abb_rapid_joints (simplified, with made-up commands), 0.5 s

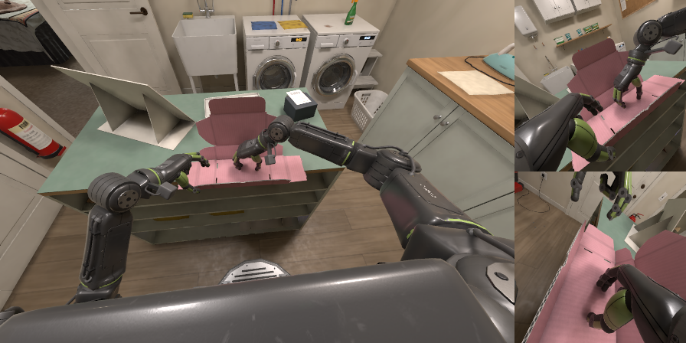R joints 60 28 -72 88 77 -56 -22, 489 -17 867, 1 0 -100, 27 96 0, 50, tips 15 14 124, 23 80 125, 6 77 125, -10 41 62, -21 40 56. L joints 4 25 -5 137 39 -78 18, 401 135 957, 15 -37 -92, -92 28 -27, 70, tips 15 -4 125, 24 -89 125, 6 -90 126, -10 -40 66, -21 -39 59. Torso joints 444. Base. Head -6 55. Camera 91 -8 1402, 57 -6 -82, -11 -99 0
T_ROB_R: MoveAbsJ [60.1,28.2,-72.3,88.1,76.7,-56.5,-22.5], v10, fine, tool0;
T_ROB_R: g_MoveTo 50.0;
T_ROB_R: Set_thumb [15.3,13.6,124.1];
T_ROB_R: Set_index [23.2,80.2,124.9];
T_ROB_R: Set_middle [6.2,76.9,124.8];
T_ROB_R: Set_ring [-10.0,41.0,61.9];
T_ROB_R: Set_little [-21.3,39.9,56.0];
T_ROB_L: MoveAbsJ [3.9,24.8,-5.2,137.1,39.1,-78.3,18.1], v10, fine, tool0;
T_ROB_L: g_MoveTo 70.4;
T_ROB_L: Set_thumb [15.0,-4.3,124.7];
T_ROB_L: Set_index [23.9,-89.4,124.8];
T_ROB_L: Set_middle [6.0,-90.1,125.7];
T_ROB_L: Set_ring [-9.6,-40.2,65.8];
T_ROB_L: Set_little [-21.5,-39.1,59.3];
Set_torso [444.0];
Set_base [0.0,0.0,0.0];
Set_head [-6.3,55.0];

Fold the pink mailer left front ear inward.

T_ROB_R: MoveAbsJ [59.0,28.1,-72.9,87.3,76.4,-55.8,-23.3], v20, fine, tool0;
T_ROB_R: g_MoveTo 48.6;
T_ROB_R: Set_thumb [15.4,15.8,124.5];
T_ROB_R: Set_index [24.0,79.3,125.5];
T_ROB_R: Set_middle [6.3,79.1,125.0];
T_ROB_R: Set_ring [-10.0,40.5,63.6];
T_ROB_R: Set_little [-21.4,39.9,57.5];
T_ROB_L: MoveAbsJ [3.9,24.6,-5.6,137.0,38.6,-78.2,18.2], v10, fine, tool0;
T_ROB_L: g_MoveTo 70.3;
T_ROB_L: Set_thumb [15.1,-4.4,124.8];
T_ROB_L: Set_index [23.8,-89.7,124.8];
T_ROB_L: Set_middle [6.0,-90.4,125.6];
T_ROB_L: Set_ring [-9.7,-40.2,65.0];
T_ROB_L: Set_little [-21.3,-39.1,59.4];
